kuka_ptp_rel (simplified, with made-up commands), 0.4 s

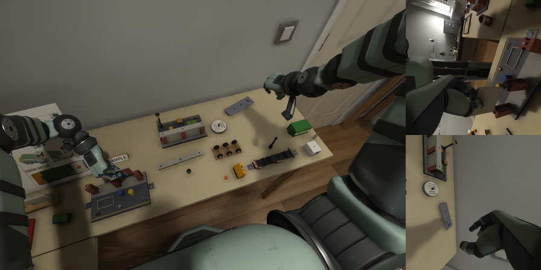R joints 158 21 -27 125 -13 15 -69, 475 -398 1111, 21 -42 -88, 90 43 1, 15, tips 13 20 105, 13 59 105, 5 36 63, -9 34 55. L joints 107 7 -13 73 -70 -67 -147, 423 182 981, -4 -48 -88, 100 -2 -3, 0, tips 13 -32 104, 20 -44 106, 5 -44 104, -8 -37 47. Torso joints 845. Base. Head -18 57. Camera 121 -23 1564, 51 -17 -84, -31 -95 0

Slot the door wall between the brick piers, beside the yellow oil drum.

R: PTP_REL {A1 0.06, A2 0.13, A3 -0.14, A4 0.01, A5 -0.10, A6 -0.02, A7 -0.17}
R: GRIP(14.4)
L: PTP_REL {A1 -2.28, A2 2.67, A3 3.79, A4 -3.18, A5 -0.04, A6 -3.63, A7 1.41}
L: GRIP(0.4)
